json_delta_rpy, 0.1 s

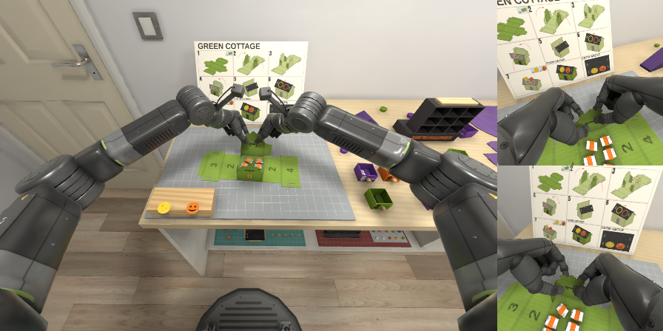R 584 -31 75, -2 53 -85, 98 -14 -11, 0, tips 16 39 124, 17 51 125, 6 45 63, -10 43 56, -22 42 50. L 585 6 80, -12 -52 -85, -99 4 11, 9, tips 15 -29 124, 15 -64 125, 7 -43 74, -10 -40 66, -22 -39 59. Base. Head 0 45. Camera 109 0 492, 65 0 -76, 0 -100 0

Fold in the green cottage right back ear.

{"right": {"grip": 0.01}}
